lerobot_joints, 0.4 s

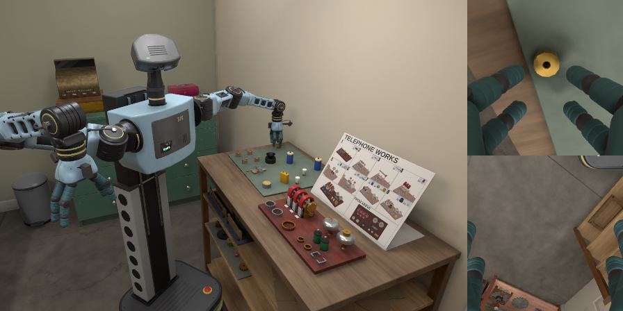R joints 61 125 -39 121 119 -103 -83, 249 -458 312, 0 1 -100, 0 100 1, 112, tips 19 -66 131, 19 66 131, -19 66 131, -19 -66 131. L joints 89 100 -114 47 -72 72 -108, 186 769 45, 0 0 -100, 62 -78 0, 34, tips 18 25 131, 19 -25 131, -19 -25 131, -19 25 131. Torso joints 693. Base. Camera 907 -804 735, -50 77 -41, 84 54 -1
{"right_j1.pos": 61.0, "right_j2.pos": 125.1, "right_j3.pos": -38.7, "right_j4.pos": 121.2, "right_j5.pos": 118.8, "right_j6.pos": -103.3, "right_j7.pos": -83.1, "right_grip.pos": 100, "right_thumb_x.pos": 18.6, "right_thumb_y.pos": -65.9, "right_thumb_z.pos": 131.1, "right_index_x.pos": 18.6, "right_index_y.pos": 65.7, "right_index_z.pos": 131.2, "right_middle_x.pos": -18.6, "right_middle_y.pos": 65.7, "right_middle_z.pos": 131.2, "right_ring_x.pos": -18.6, "right_ring_y.pos": -65.7, "right_ring_z.pos": 131.2, "left_j1.pos": 89.3, "left_j2.pos": 100.3, "left_j3.pos": -114.2, "left_j4.pos": 46.6, "left_j5.pos": -72.0, "left_j6.pos": 72.2, "left_j7.pos": -108.2, "left_grip.pos": 31, "left_thumb_x.pos": 18.3, "left_thumb_y.pos": 25.2, "left_thumb_z.pos": 130.6, "left_index_x.pos": 18.6, "left_index_y.pos": -25.1, "left_index_z.pos": 130.7, "left_middle_x.pos": -18.6, "left_middle_y.pos": -25.1, "left_middle_z.pos": 130.8, "left_ring_x.pos": -18.6, "left_ring_y.pos": 25.3, "left_ring_z.pos": 130.9, "t1.pos": 693.0, "forward.pos": 0.0, "left.pos": 0.0, "turn_left.pos": 0.0}

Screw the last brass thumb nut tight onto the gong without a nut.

{"right_j1.pos": 61.0, "right_j2.pos": 125.1, "right_j3.pos": -38.7, "right_j4.pos": 121.2, "right_j5.pos": 118.8, "right_j6.pos": -103.3, "right_j7.pos": -83.1, "right_grip.pos": 100, "right_thumb_x.pos": 18.6, "right_thumb_y.pos": -65.8, "right_thumb_z.pos": 131.2, "right_index_x.pos": 18.6, "right_index_y.pos": 65.7, "right_index_z.pos": 131.2, "right_middle_x.pos": -18.6, "right_middle_y.pos": 65.7, "right_middle_z.pos": 131.2, "right_ring_x.pos": -18.6, "right_ring_y.pos": -65.7, "right_ring_z.pos": 131.2, "left_j1.pos": 88.6, "left_j2.pos": 97.8, "left_j3.pos": -120.1, "left_j4.pos": 44.3, "left_j5.pos": -65.9, "left_j6.pos": 68.7, "left_j7.pos": -109.7, "left_grip.pos": 30, "left_thumb_x.pos": 18.3, "left_thumb_y.pos": 25.3, "left_thumb_z.pos": 130.6, "left_index_x.pos": 18.6, "left_index_y.pos": -25.2, "left_index_z.pos": 130.7, "left_middle_x.pos": -18.6, "left_middle_y.pos": -25.2, "left_middle_z.pos": 130.7, "left_ring_x.pos": -18.6, "left_ring_y.pos": 25.2, "left_ring_z.pos": 130.9, "t1.pos": 693.0, "forward.pos": 0.1, "left.pos": 0.0, "turn_left.pos": 0.0}
